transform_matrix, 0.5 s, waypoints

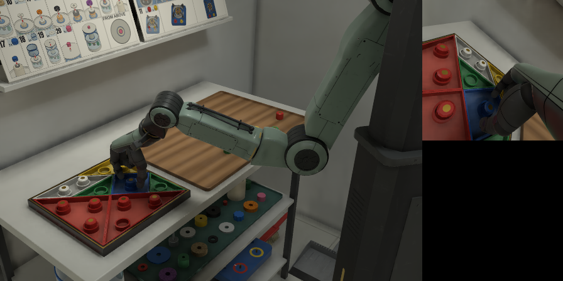R 318 533 39, 0 0 -100, 75 66 0, 33, tips 20 20 149, 20 91 150, 8 53 87, -14 49 78. Base. Camera -735 565 718, 85 -21 -48, -23 -97 1
matrix: -0.660 0.751 0.001 0.318 0.751 0.660 0.003 0.533 0.002 0.003 -1.000 0.039; gripper: 0.033; thumb: 0.020 0.020 0.149; index: 0.020 0.091 0.150; middle: 0.008 0.053 0.087; ring: -0.014 0.049 0.078
base: 0.000 0.000 0.000

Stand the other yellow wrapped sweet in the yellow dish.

matrix: -0.660 0.751 0.002 0.356 0.751 0.660 0.004 0.463 0.002 0.004 -1.000 0.069; gripper: 0.031; thumb: 0.019 0.022 0.149; middle: 0.008 0.052 0.089; ring: -0.014 0.048 0.080
